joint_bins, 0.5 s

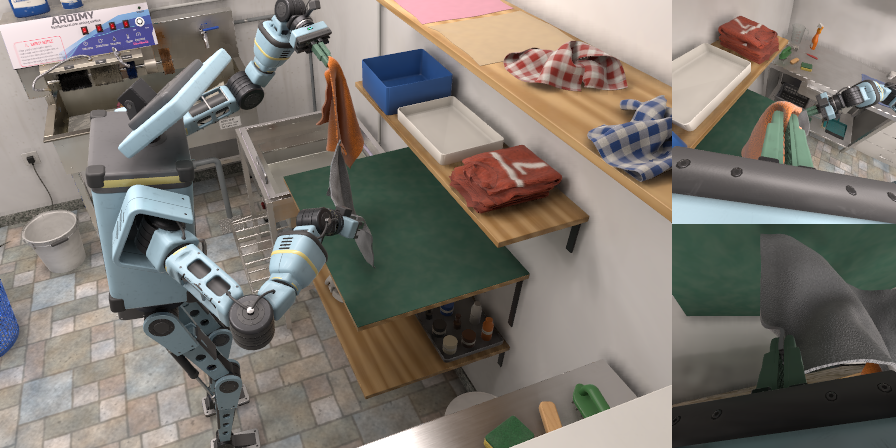R joints 69 62 -57 120 59 -50 24, 525 -221 1103, 69 44 -58, -56 83 -3, 3. L joints 104 16 -25 66 88 -94 -20, 554 90 1454, 28 -83 -48, -95 -32 -1, 4. Torso joints 508. Base. Camera 158 -1358 2092, 20 75 -64, 95 -30 -5

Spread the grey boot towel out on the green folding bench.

154 121 127 94 212 93 37 1 114 147 120 136 140 102 107 0 129 128 128 128
